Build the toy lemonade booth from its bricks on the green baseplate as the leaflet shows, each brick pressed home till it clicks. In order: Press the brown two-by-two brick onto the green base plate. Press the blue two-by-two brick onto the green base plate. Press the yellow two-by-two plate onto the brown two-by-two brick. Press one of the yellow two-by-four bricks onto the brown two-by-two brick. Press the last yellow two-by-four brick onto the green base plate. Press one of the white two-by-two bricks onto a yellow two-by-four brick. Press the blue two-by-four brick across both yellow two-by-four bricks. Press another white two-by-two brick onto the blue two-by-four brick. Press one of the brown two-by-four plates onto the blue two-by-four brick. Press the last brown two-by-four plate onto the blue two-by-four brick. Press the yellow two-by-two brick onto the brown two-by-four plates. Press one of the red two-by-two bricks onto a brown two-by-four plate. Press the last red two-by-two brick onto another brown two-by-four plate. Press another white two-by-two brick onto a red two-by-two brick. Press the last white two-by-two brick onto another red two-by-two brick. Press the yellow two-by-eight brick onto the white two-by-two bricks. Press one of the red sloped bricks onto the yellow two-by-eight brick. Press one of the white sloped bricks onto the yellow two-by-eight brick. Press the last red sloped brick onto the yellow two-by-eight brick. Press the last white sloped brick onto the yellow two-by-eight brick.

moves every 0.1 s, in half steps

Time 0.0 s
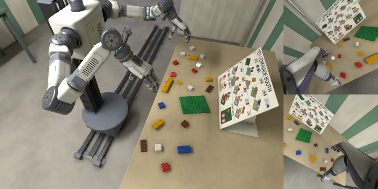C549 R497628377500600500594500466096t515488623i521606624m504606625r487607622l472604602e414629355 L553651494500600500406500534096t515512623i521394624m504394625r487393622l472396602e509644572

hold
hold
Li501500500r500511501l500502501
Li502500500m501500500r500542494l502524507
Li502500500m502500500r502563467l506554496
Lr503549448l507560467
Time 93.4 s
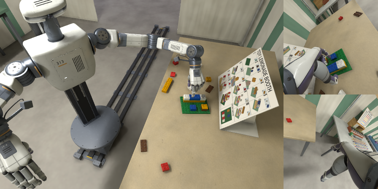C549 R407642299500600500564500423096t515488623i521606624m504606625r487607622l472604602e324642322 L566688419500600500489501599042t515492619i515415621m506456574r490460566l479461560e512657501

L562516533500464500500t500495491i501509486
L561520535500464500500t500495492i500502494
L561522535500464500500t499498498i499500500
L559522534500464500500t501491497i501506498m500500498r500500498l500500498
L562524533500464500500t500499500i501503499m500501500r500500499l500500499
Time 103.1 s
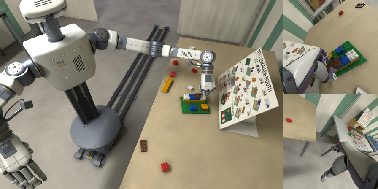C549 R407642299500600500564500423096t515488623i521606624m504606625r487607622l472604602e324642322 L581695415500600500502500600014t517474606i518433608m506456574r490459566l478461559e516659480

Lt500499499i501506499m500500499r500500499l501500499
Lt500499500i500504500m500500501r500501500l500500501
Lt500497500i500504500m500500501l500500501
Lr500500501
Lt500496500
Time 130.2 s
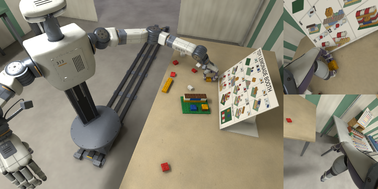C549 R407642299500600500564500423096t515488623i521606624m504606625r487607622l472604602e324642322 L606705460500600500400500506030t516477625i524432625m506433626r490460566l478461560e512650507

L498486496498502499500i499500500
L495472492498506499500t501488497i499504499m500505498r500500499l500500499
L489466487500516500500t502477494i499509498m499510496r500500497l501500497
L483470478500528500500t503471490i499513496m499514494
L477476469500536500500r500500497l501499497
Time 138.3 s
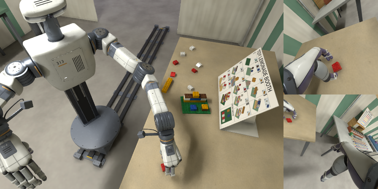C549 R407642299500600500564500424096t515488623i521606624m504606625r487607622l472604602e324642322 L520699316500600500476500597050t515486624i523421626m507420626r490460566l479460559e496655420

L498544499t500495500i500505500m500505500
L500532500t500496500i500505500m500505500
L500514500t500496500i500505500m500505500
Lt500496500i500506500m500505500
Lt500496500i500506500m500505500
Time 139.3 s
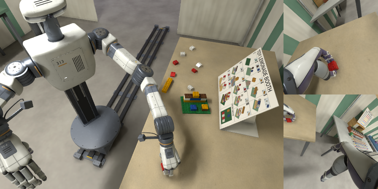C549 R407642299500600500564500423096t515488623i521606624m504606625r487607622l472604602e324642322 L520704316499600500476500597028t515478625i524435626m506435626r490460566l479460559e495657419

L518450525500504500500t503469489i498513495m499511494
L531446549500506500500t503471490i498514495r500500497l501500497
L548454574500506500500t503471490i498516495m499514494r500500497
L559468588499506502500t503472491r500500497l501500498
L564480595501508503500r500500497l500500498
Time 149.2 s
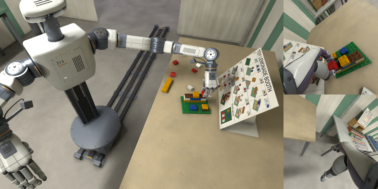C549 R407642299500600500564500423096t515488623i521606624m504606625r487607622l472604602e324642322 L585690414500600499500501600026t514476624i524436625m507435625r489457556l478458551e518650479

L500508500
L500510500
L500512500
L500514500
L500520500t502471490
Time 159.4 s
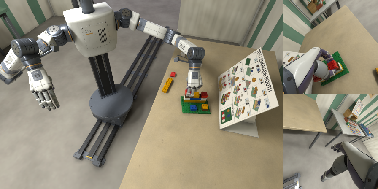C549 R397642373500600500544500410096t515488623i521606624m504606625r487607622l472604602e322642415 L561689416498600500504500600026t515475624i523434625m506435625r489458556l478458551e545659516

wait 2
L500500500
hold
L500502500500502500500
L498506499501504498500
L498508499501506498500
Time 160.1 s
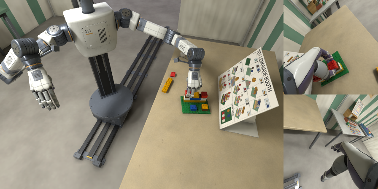C549 R397642373500600500544500410096t515488623i521606624m504606625r487607622l472604602e322642415 L561690416499600500505500600026t515475624i523434625m506435625r489458556l478458551e545660517

L498508499
L500506500
L500506500
L500510500
L500514500
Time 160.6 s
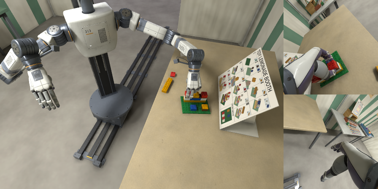C549 R397642373500600500544500410096t515488623i521606624m504606625r487607622l472604602e322642415 L561692416499600500507500600026t515475624i523434625m506435625r489458556l478458551e544661516

L500518500
L500526500
L500528500
hold
hold
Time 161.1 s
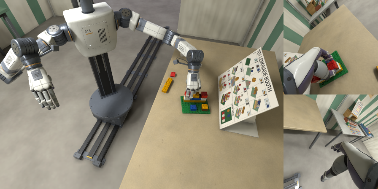C549 R397641373500600500544500410096t515488623i521606624m504606625r487607622l472604602e322642415 L561693416500600499507501600026t515475624i523435625m506435625r489458556l478458551e544661517

L501512498502500501500t500485496i499508498m500507497
L501502498500500500500t501500500i500501500m500501500
L499500497t500502500i500498500m500498500
L500494500t500503500i500495500m500496500
L500482500t500508500i500488500m500488500r500501502l500501501
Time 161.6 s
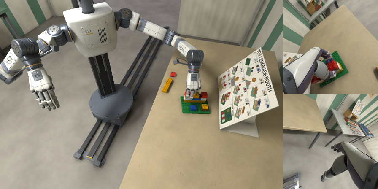C549 R397642373500600500544500410096t515488623i521606624m504606625r487607622l472604602e322642415 L561692415499600500507500600033t515480624i523431625m506432625r489458556l478458551e544661517

L501468503t500511500i500487500m500486500r501503503l501502505
L503456511500494500500t500507500m500490500r500501506l500501503
L506450525500486500500t500502500r500500504l501501505
L512458549500474500500r500500503l501501504
L518474570500466500500r500500502
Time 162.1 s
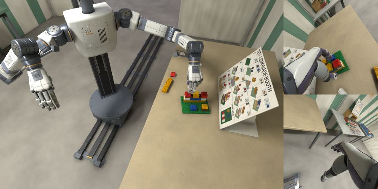C549 R397642372500600500544500410096t515488623i521606624m504606625r487607622l472604602e322642415 L562682422500600499494501600053t515488624i523419625m506419625r490460562l479460558e546658521

L520492582500460500500t500499500r500500502l500501502
L522500584500460500500r500500502
L522506584500460500500r500500502
L522508584502460501500r500500502l501500501
L520510582502460501500
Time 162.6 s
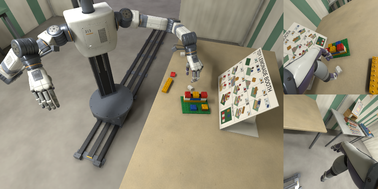C549 R397642373500600500544500410096t515488623i521606624m504606625r487607622l472604602e322642415 L568683443500600499460501592053t515487624i523419625m506419625r490460566l479461560e549654544

L520510582502460501500
L522510584500460500500
L522510584500460500500
L522510584500458500500
L520510582502458501500
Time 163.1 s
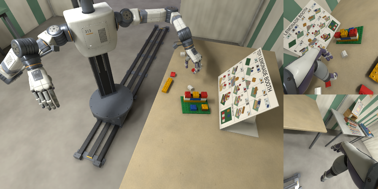C549 R397642373500600500544500410096t515488623i521606624m504606625r487607622l472604602e322642415 L573685464501600499431501572053t515487624i523419625m506419625r490460566l479461560e547643564

L522510584502458501500
L522510584502460501500
L522510584500460500500
L522508584500460500500
L521510585500460500500
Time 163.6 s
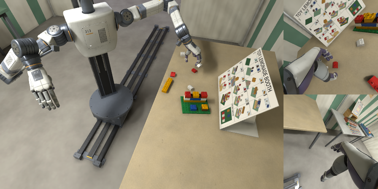C549 R397642373500600500544500410096t515488623i521606624m504606625r487607622l472604602e322642415 L579688485501600499410501544053t515487624i523419625m506419625r490460566l479461560e541626576

L522510584502458501500e476452532
L522510584502458501500e476462532
L522508584500460500500
L522510584500460500500
L522510584502460501500
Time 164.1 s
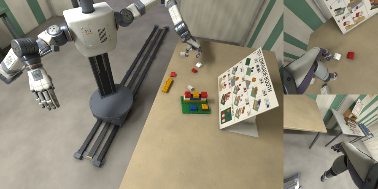C549 R397642373500600500544500410096t515488623i521606624m504606625r487607622l472604602e322642415 L584690506500600499400500510053t515487624i523419625m506419625r490460566l479461560e535615584

L522510584502460501500
L522508584500460500500
L522508584500458500500
L522510584502458501500
L522510584502460501500
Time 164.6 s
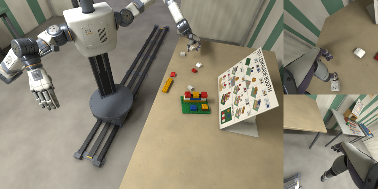C549 R397642373500600500544500410096t515488623i521606624m504606625r487607622l472604602e322642415 L589693527500600500403500474053t515487624i523419625m506419625r490460566l479461560e530609588

L520510582502460501500
L520510582501460498500
L521512581501460498500
L519514573500466500500
L516514559502470501500
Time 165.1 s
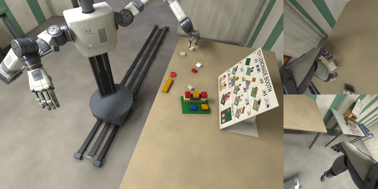C549 R397642373500600500544500410096t515488623i521606624m504606625r487607622l472604602e322642415 L594696547500600499417500445053t515487624i523419625m506419625r490460566l479461560e528606589

L510514541502478501500
L506514525502488501500
L503510511500494500500
hold
L500500500
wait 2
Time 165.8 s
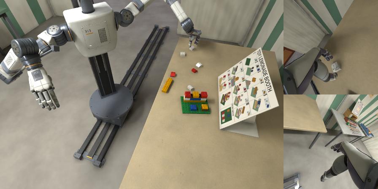C549 R397642373500600500544500410096t515488623i521606624m504606625r487607622l472604602e322642415 L596698551500600500422500438053t515487624i523419625m506419625r490460566l479461560e528606589

L500520500t500495500i500505500m500505500
L499538502
L499542502t500495500i500505500m500505500
L500530500t500496500i500505500m500505500
L500516500t500496500i500505500m500505500
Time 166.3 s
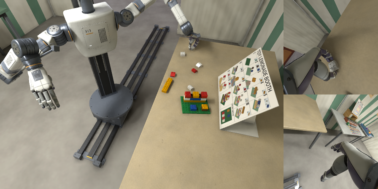C549 R397642373500600500544500410096t515488623i521606624m504606625r487607622l472604602e322642415 L596705551500600500422500438040t515481624i523426625m506426625r490460566l479461560e530609587

Lt500496500i500505500m500505500
Lt500496500i500505500m500505500
Lt500496500i500505500m500505500
Lt500495500i500505500m500505500
L500496500t500499500i500501500m500501500
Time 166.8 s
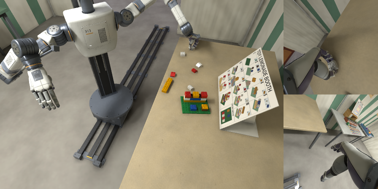C549 R397642373500600500544500410096t515488623i521606624m504606625r487607622l472604602e322642415 L596705551500600500422500438029t515477625i523433626m506433626r490460566l479461560e531609587

L500484496500502500500t501489497i500505498m500504498r500500499l500500499
L498470487500506500500t502478493i499510497m500509496r500500497l500500497
L496464467500516500500t503471490i498513496m500513494l501500497
L496468446500528500500r500500497
L494476429500536500500i498515496m499514495r500500497l501499497
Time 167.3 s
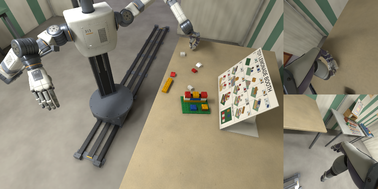C549 R397642373500600500544500410096t515488623i521606624m504606625r487607622l472604602e322642415 L595699546500600500416500446026t515474624i523433625m507433625r490460563l479461557e529608588

L495482417500540500500
L495484412500542500500r500500497l500500498
L493488411500544500500r500499497l500500498
L493488411498544499500
L494490414498542499500
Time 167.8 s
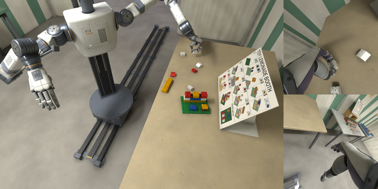C549 R397642373500600500544500410096t515488623i521606624m504606625r487607622l472604602e322642415 L593695524500600500402500480026t515474624i523434626m506434625r490459558l479460553e533611586

L494490414498542499500r500499498l500499498
L494488414500542500500
L493488411500542500500
L493488411497540501500t502473491r499499499l500499499
L493490411497542501500
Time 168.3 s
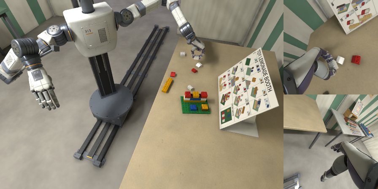C549 R397642373500600500544500410096t515488623i521606624m504606625r487607622l472604602e322642415 L592692502500600500401500516026t515474624i523434626m506434625r490458556l478459551e538619581

L494488414498542499500
L493488411500542500500
L495488412500542500500
L493490411500542500500
L495488412498542499500
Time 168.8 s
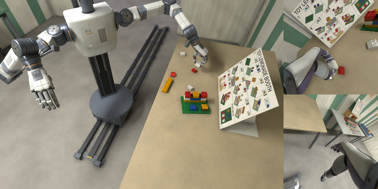C549 R397642373500600500544500410096t515488623i521606624m504606625r487607622l472604602e322642415 L590689480500600500413500550026t515474624i523434625m506434625r490458556l478459551e544633572

L492488413498542499500
L492488413497542501500
L492490413500542500500
L495488412500542500500
L495488412500542500500e510540422
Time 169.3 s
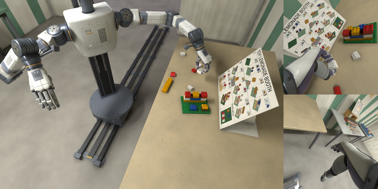C549 R397642373500600500544500410096t515488623i521606624m504606625r487607622l472604602e322642415 L588687459499600500437500578026t515474624i523434625m506434625r490458556l478459551e548648556

L493488411498542499500
L493488411498542499500
L494490414498542499500
L495490412500542500500
L494490414500542500500
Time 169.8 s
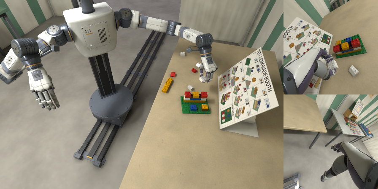C549 R397642373500600500544500410096t515488623i521606624m504606625r487607622l472604602e322642415 L587684437499600499469500595026t515474624i523434625m506434625r490458556l478459551e549654533

L493490411500542500500
L494492414498542499500
L493498423498536499500
L494504440498528499500
L498510466501516498500
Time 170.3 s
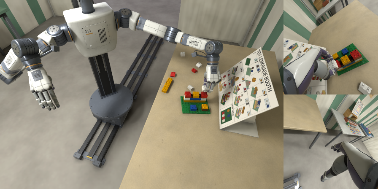C549 R397642372500600500544500410096t515488623i521606624m504606625r487607622l472604602e322642415 L585683417498600499501501600026t515474624i523434625m506434625r490458556l478459551e544651507

L499514486501508498500
L502512497
hold
L500502500
hold
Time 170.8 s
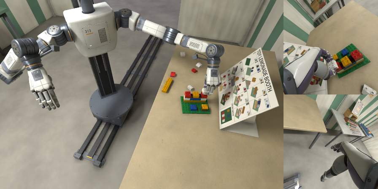C549 R397642373500600500544500410096t515488623i521606624m504606625r487607622l472604602e322642415 L585685415499600500505500600026t515474624i523434625m506434625r490458556l478459551e542651503

hold
L500504500497500501500
L500508500
L499508502
L500506500
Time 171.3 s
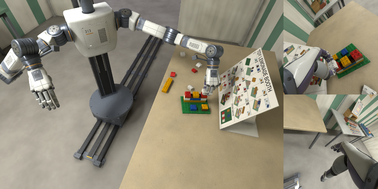C549 R397642373500600500544500410096t515488623i521606624m504606625r487607622l472604602e322642415 L585686415499600499505501600026t515474624i523434625m506434625r490458556l478459551e542652504

L500506500
L500508500
L500512500
L500516500
L500522500
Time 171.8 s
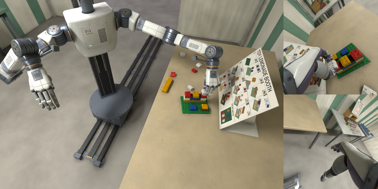C549 R397642373500600500544500410096t515488623i521606624m504606625r487607622l472604602e322642415 L585687415499600498505502600026t515474624i523434625m506434625r490458556l478459551e542652504

L500528500500500500500
L502528501
hold
hold
hold
L500512500502500501500t501486497i499507498m500507498
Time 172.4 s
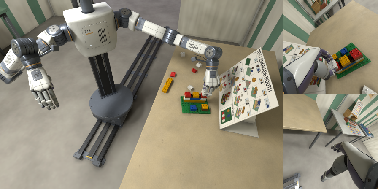C549 R397642373500600500544500410096t515488623i521606624m504606625r487607622l472604602e322642415 L585688415499600497505503600026t514474624i523434625m506434625r490458556l478459551e542653505

L500504500500500500500t499500500i500501500m500501500
L500500500t500502500i500498500m500498500
L500496500t500503500i500496500m500496500
L500484500t501509500i500489500m500489500r500501502l500501501
L499468502500498500500t501512500i500487500m500488500r501503503l501502505
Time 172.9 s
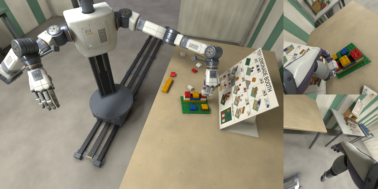C549 R397642373500600500544500410096t515488623i521606624m504606625r487607622l472604602e322642415 L585687415499600497505503600037t514480624i523428626m506428625r490458556l478459551e543653505

L498454515500492500500t501508500i500491500r500501506l500501504
L497448536500484500500t500503500i500497500r500501504
L495462565500474500500r500500503l501501504e528504592
L491484591500466500500t500499500r500500502l501501504e529508625
L490504604500462500500r500500502
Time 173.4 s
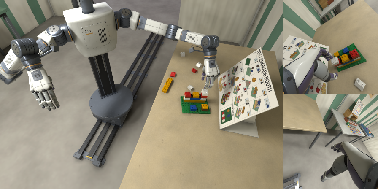C549 R397642373500600500544500410096t515488623i521606624m504606625r487607622l472604602e322642415 L584678426500600497488503599053t515487624i523420626m506419625r490460563l479461558e548653522

L487512605499460502500r500500502l500500502
L489516603501460503500r500500502
L488516600501460503500r500500502
L489518603502460501500
L489518606502460501500
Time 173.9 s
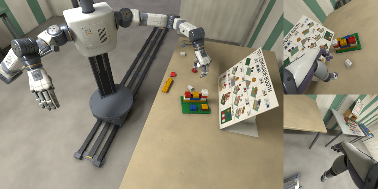C549 R397642373500600500544500410096t515488623i521606624m504606625r487607622l472604602e322642415 L581681453501600497454503589052t515487624i523420626m506419625r490460566l479461560e548648554

L490518604502460501500
L489518603501460503500
L490518601501460503500
L489518603502460501500e462410570
L490518604502458501500
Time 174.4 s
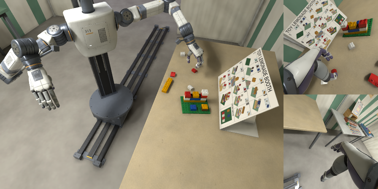C549 R397642373500600500544500410096t515488623i521606624m504606625r487607622l472604602e322642415 L579686479501600498427502568052t515487624i523420626m506419625r490460566l479461560e541626577

L490518604502458501500
L490518604502460501500
L490518604502460501500
L491518602501460503500
L490520604501458503500
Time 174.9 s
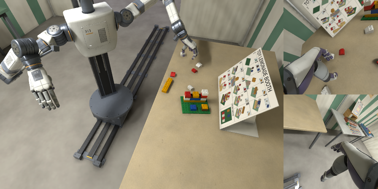C549 R397642373500600500544500410096t515488623i521606624m504606625r487607622l472604602e322642415 L576690505501600499408501538052t515487624i523420626m506419625r490460566l479461560e530609588

L490520604502458501500
L490520601500460500500
L491520588500466500500
L493520573502472501500
L496520549502480501500
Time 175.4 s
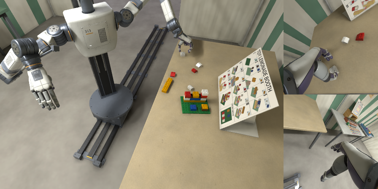C549 R397642373500600500544500410096t515488623i521606624m504606625r487607622l472604602e322642415 L574695528501600499400501508052t515487624i523420626m506419625r490460566l479461560e521602594

L498518529502488501500
L499512513502494501500
hold
hold
L500500500500500500500
hold
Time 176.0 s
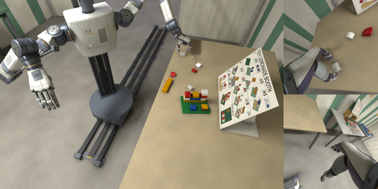C549 R397642373500600500544500410096t515488623i521606624m504606625r487607622l472604602e322642415 L573698532500600500400500502052t515487624i523420626m506419625r490460566l479461560e520602595

L500510500t500495500i500505500m500505500
L502528501
L502538501t500495500i500505500m500505500
L500536500t500496500i500506500m501505500
L500522500t500496500i500506500m501505500
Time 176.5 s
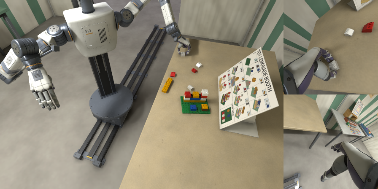C549 R397642373500600500544500410096t515488623i521606624m504606625r487607622l472604602e322642415 L574705532500600500400500502038t515480624i523428626m506427625r490460566l479461560e523605594

L498510499t500496500i500506500m500505500
Lt500496500i500506500m500505500
Lt500496500i500506500m500505500
Lt500496500i500507500m500505500
Lt500501500i500501499m500503500
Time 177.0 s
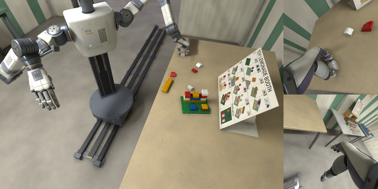C549 R397642373500600500544500410096t515488623i521606624m504606625r487607622l472604602e322642415 L573705532500600500400500502029t515478625i524435626m507433626r490460566l479461560e524606594

L501492498500502500500t501489498i499506498m500504498r500500499l500500499
L500476493t502477494i499511496m499508496r500500497l501500497
L497466477500510500500t503469490i498514496m499512495
L494464452500520500500i498515495r500500497l501499497
L493470428499530502500i498516495m500513495r500500497l501500497
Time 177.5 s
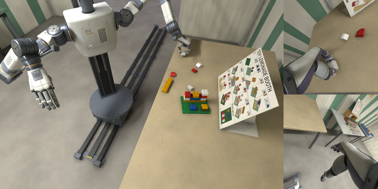C549 R397642373500600500544500410096t515488623i521606624m504606625r487607622l472604602e322642415 L573699526500600500401500511026t515475624i524435626m506434625r490460562l479461556e523604594

L491476410499536502500r500500497l500500498
L491480403500540500500r500500497l500500498
L489482399500540500500
L489484399498540499500r500499498l500499498
L489484399498538499500
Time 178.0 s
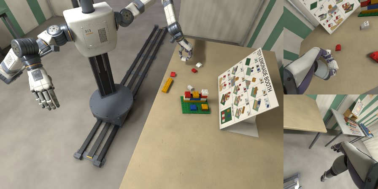C549 R397642373500600500544500410096t515488623i521606624m504606625r487607622l472604602e322642415 L570694501500600500410500544026t515475624i524435626m507434625r490460558l479460553e531610588

L489484399497540501500
L489486399499540502500r500499498l500499499
L491486400500540500500
L491484400500538500500
L492484399498538499500r499498499l500499499
